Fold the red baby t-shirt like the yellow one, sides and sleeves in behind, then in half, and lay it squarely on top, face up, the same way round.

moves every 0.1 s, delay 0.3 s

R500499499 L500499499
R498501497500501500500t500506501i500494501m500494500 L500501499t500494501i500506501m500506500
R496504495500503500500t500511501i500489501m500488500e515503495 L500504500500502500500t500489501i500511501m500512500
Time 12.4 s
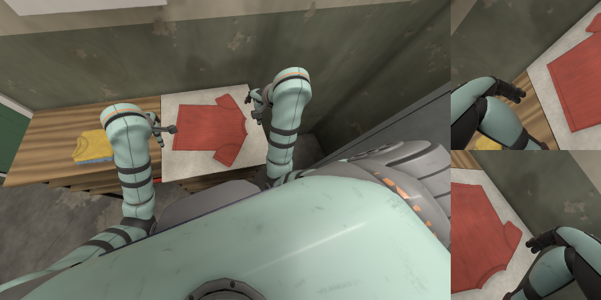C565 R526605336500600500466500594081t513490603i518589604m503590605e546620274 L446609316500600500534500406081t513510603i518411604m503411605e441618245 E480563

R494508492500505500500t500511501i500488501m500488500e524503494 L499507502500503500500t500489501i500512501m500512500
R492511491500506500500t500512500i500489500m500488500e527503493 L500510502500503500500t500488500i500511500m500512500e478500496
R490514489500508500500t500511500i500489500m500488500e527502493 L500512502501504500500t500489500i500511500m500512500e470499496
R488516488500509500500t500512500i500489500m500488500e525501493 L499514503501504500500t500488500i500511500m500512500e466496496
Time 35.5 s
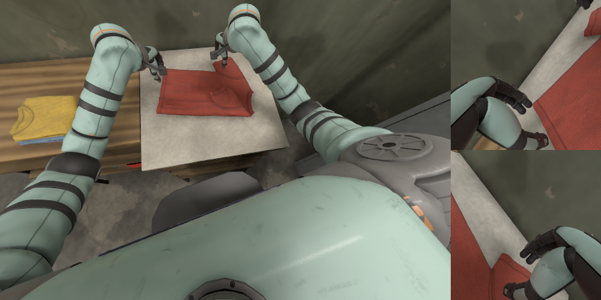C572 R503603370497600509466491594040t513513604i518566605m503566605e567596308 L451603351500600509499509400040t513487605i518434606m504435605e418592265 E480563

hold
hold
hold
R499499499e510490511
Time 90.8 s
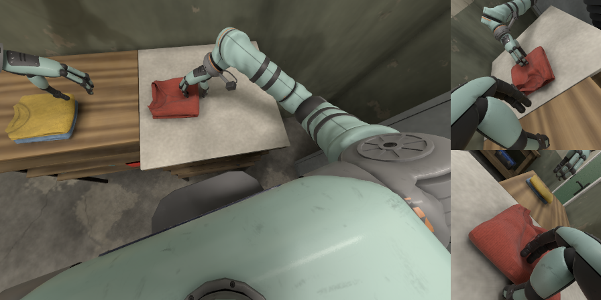C572 R481613336488599499401488492044t513511604i518567605m503568605e571594309 L409587314500600500409500458044t513489605i518432606m504432605e372545236 E480563

R501499499
R501501499
R501502499
R500502499
R500501500
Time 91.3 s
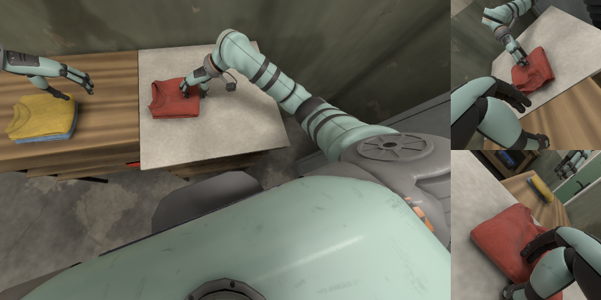C572 R481614336488599499401488492044t513511604i518567605m503568605e571594308 L409587314500600500409500458044t513489605i518432606m504432605e372545236 E480563

R501501500
hold
hold
hold
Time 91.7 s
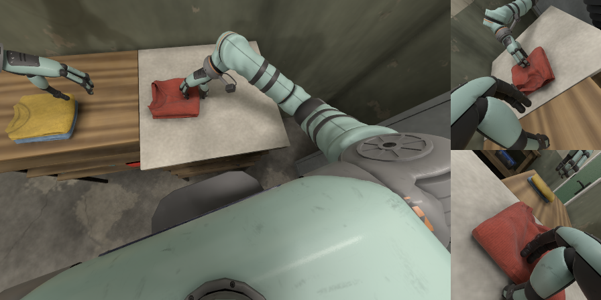C572 R481615336488599499401488492044t513511604i518567605m503567605e571595308 L409587314500600500409500458044t513489605i518432606m504432605e372545236 E480563

R500499499500500501500t500505500i500495500m500495500
R499499499
R498500499500500502500t500505500i500495500m500495500
R498500499t500504500i500495500m500495500
R499500499500500501500t500504500i500495500m500495500
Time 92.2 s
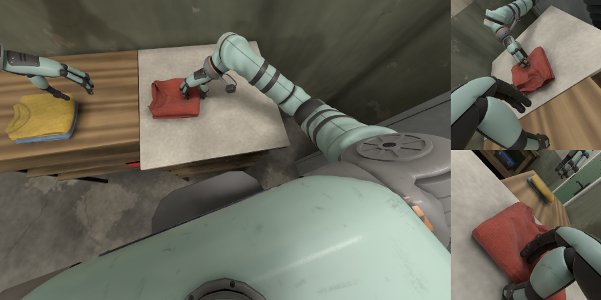C572 R480615336487599499401487492038t513514605i518564605m503564605e570595308 L409588314500600500409500458044t513489605i518432606m504432605e372545236 E480563

R498500500500500502500t500504500i500495500m500495500
R498500500t500504500i500495500m500495500
R498500499500500502500t500505500i500495500m500495500
R498500499500500502500t500505500i500495500m500495500
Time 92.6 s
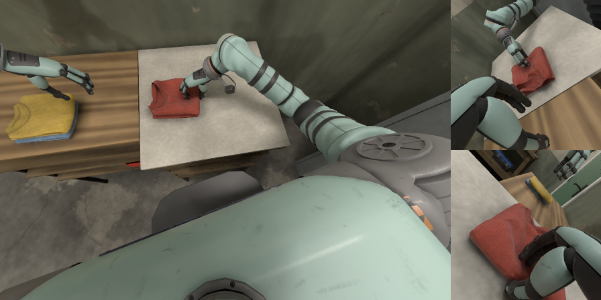C572 R479615336484599499402484492029t513517605i518559605m503559605e570596307 L409588314500600500409500458044t513489605i518432606m504432605e372545236 E480563

R499500499500500502500t500505500i500495500m500495500
R499500499t500505500i500495500m500495500
R498500499500500501500t500505500i500495500m500495500
R498500499500500502500t500505500i500494500m500495500
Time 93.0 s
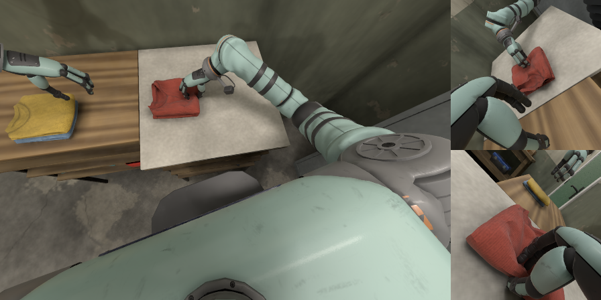C572 R478615336481598499402481492020t513522605i518554605m503554605e569597306 L409588314500600500409500458044t513489605i518432606m504432605e372545236 E480563

R499500499t500506500i500494500m500495500
R499500499499500502500t500506500i500494500m500495500
R499501499t500506500i500493500m500495500
R499501499t500507500i500493499m500494500
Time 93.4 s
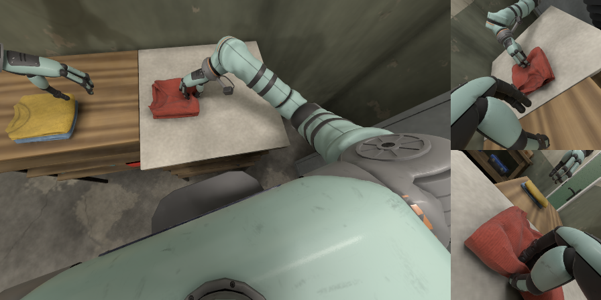C572 R477615336479598499403479492009t513527605i518549606m503549605e569598306 L409587315500600500409500458044t513489605i518432606m504432605e372545236 E480563

Rt500508499i500492498m500494500
Rt500507499
Rt501515495i499490496m501495497
Rt502525490i497484493m501492495
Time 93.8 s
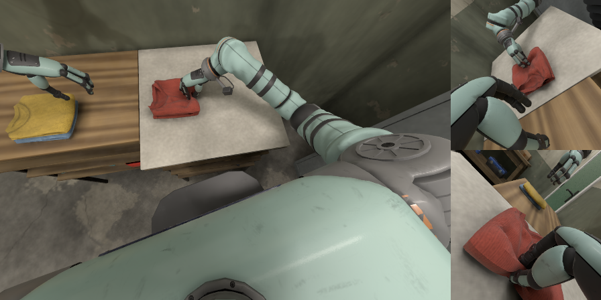C572 R476615336477597498403477492003t513529606i518544606m503545606e568598306 L409587315500600500409500458044t513489605i518432606m504432605e372545236 E480563

R501502499500500500500t503531486i497480490m501490494
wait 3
R501499500500500501500
R500496500500500502500
R499493499500500502500
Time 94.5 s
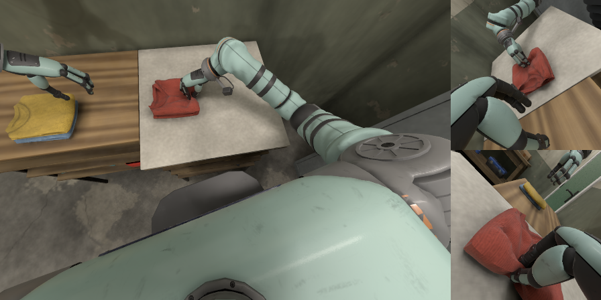C572 R476615336477597498403477492000t513530606i518542606m503544605e568598306 L409587315500600500409500458044t513489605i518432606m504432605e372545236 E480563

R499490499500500503500
R499488499500500504500
R498487498499500505500e496503498
R498487498499500505500
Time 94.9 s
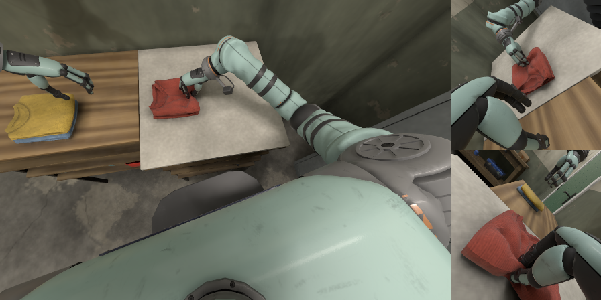C572 R476613336474596498404474492000t513530606i518542606m503543605e569598305 L409587314500600500409500458044t513489605i518432606m504432605e372545236 E480563

R498487499500500505500
R499488499500500504500
R499489499500500504500
R499491500500500503500
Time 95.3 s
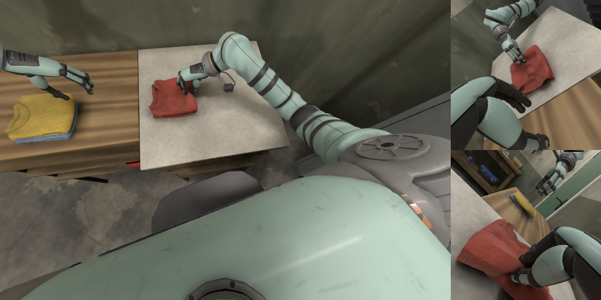C572 R474607335467594497406467492000t513530606i518542606m503544605e568599305 L409587314500600500409500458044t513489605i518432606m504432605e372545236 E480563

R500493499500500502500
hold
hold
hold
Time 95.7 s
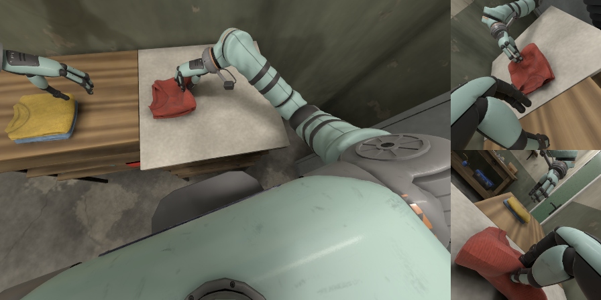C572 R473604335463593497408463492000t513530606i518542606m503544605e568599305 L409587314500600500409500458044t513489605i518432606m504432605e372545236 E480563

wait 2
R499496499
R497493499500500501500
R496491499
R496489499500499501500
R495488498
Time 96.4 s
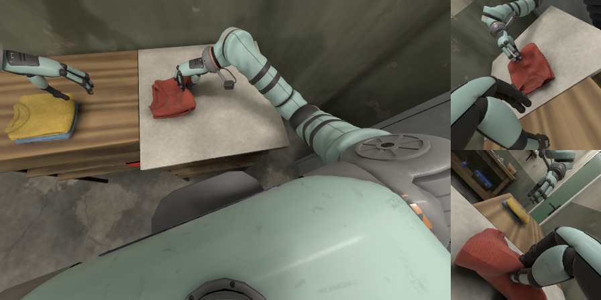C572 R473603335463593497408462492000t513530606i518542606m503544605e568598305 L409587314500600500409500458044t513489605i518432606m504432605e372545236 E480563

R493487499500500501500
R492486499500500502500
R492485498499499502500
R491484498
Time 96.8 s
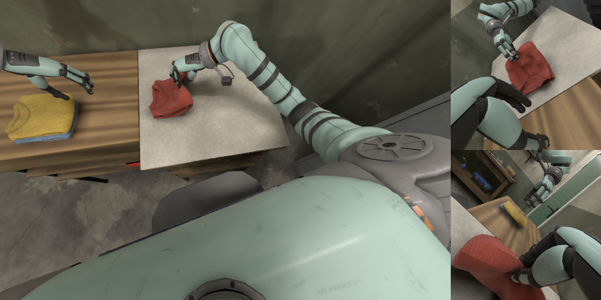C572 R470599335462592497408461491000t513530606i518542606m503544605e565596308 L409587314500600500409500458044t513489605i518432606m504432605e372545236 E480563

R489484498500499501500
R488483498500499502500
R488483498500499502500
R487483498500498501500
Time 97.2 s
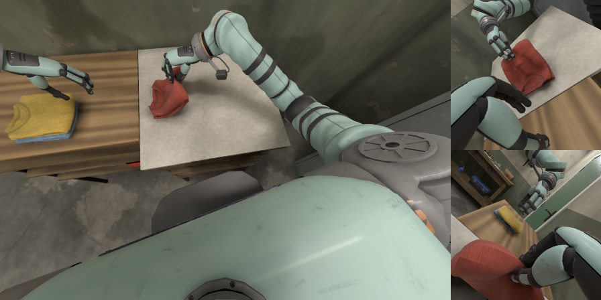C572 R466593335460591496409460491000t513530606i518542606m503544605e561593311 L409587314500600500409500458044t513489605i518432606m504432605e372545236 E480563

R487483498e483491507
R487482498500499501500e483492506
R487482499501498501500e484490507
R488482498 Le500497501
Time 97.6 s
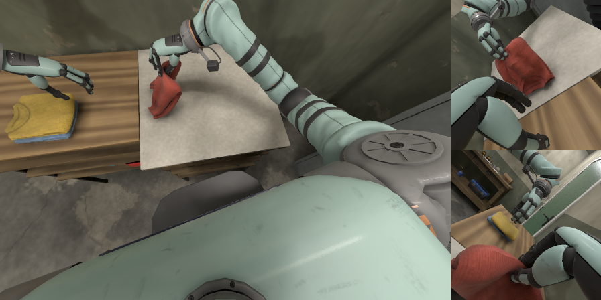C572 R459586334458591494410458489000t513530606i518542606m503543605e555589314 L409587314500600500409500458044t513489605i518432606m504432605e372545236 E480563

R489482498500499500500
R490482499500498500500 L501498499
R491482499
R493482498500499501500
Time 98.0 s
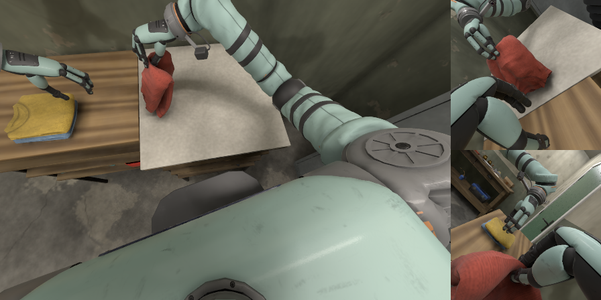C572 R454578334458591494410458487000t513530606i518542606m503543605e549584318 L409587314500600500409500458044t513489605i518432606m504432605e372544236 E480563

R496483499500499501500
R498484499
R498484499500499500500
R499486500
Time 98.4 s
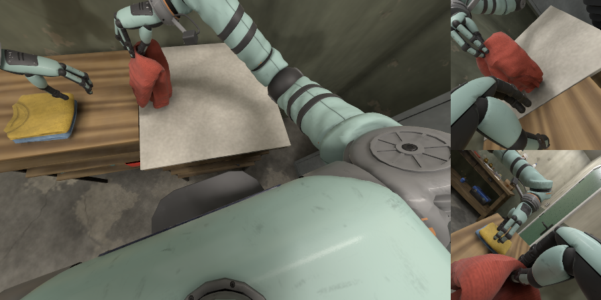C572 R449571333458591493411457485000t513530606i518542606m503543605e545579320 L409587314500600500409500458044t513489605i518432606m504432605e372544236 E480563

R500488500
R500489499
R501490499
hold
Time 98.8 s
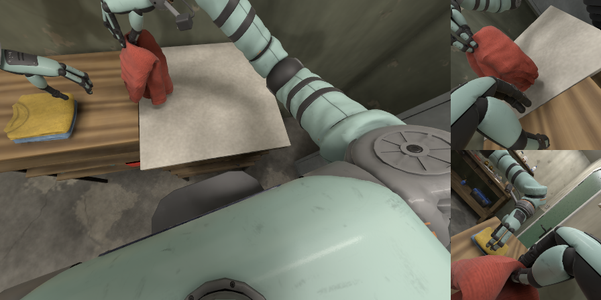C572 R448565334458591492411458484000t513530606i518542606m503543605e544574322 L409587314500600500409500458044t513489605i518432606m504432605e372544236 E480563

hold
R501498499500499500500
hold
hold
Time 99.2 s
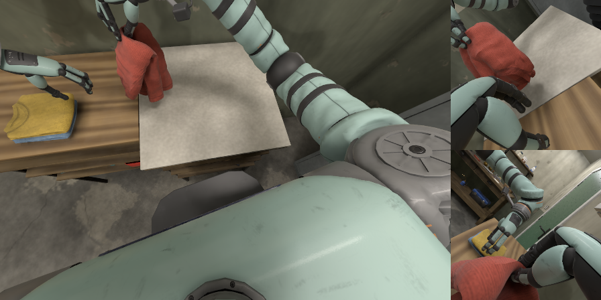C572 R448562333458591492411458484000t513530606i518542606m503543605e543573323 L409587314500600500409500458044t513489605i518432606m504432605e372544236 E480563

hold
hold
hold
hold
